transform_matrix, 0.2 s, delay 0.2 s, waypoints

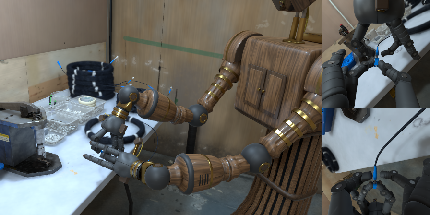R 756 -111 847, 51 24 -82, -77 -30 -57, 14, tips 0 -17 129, 23 102 129, 0 15 131, -23 99 132. L 745 -71 854, 42 -89 -17, -74 -23 -63, 2, tips 0 11 144, 23 -77 145, 0 -8 146, -23 -77 145. Camera 964 752 1381, -42 -83 -36, -90 42 7
right matrix: 0.381 -0.768 0.514 0.756 -0.924 -0.301 0.236 -0.111 -0.027 -0.565 -0.824 0.847; gripper: 0.014; thumb: 0.000 -0.017 0.129; index: 0.023 0.102 0.129; middle: 0.000 0.015 0.131; ring: -0.023 0.099 0.132
left matrix: -0.529 -0.739 0.417 0.745 -0.387 -0.228 -0.894 -0.071 0.755 -0.634 -0.165 0.854; gripper: 0.002; thumb: 0.000 0.011 0.144; index: 0.023 -0.077 0.145; middle: 0.000 -0.008 0.146; ring: -0.023 -0.077 0.145

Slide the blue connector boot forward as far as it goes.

right matrix: 0.379 -0.769 0.515 0.756 -0.925 -0.298 0.235 -0.112 -0.027 -0.565 -0.824 0.847; ring: -0.023 0.103 0.129
left matrix: -0.533 -0.738 0.413 0.745 -0.389 -0.220 -0.895 -0.073 0.752 -0.637 -0.170 0.854; gripper: 0.000; thumb: 0.000 -0.012 0.131; index: 0.023 -0.078 0.145; middle: 0.000 0.030 0.119; ring: -0.023 -0.078 0.145
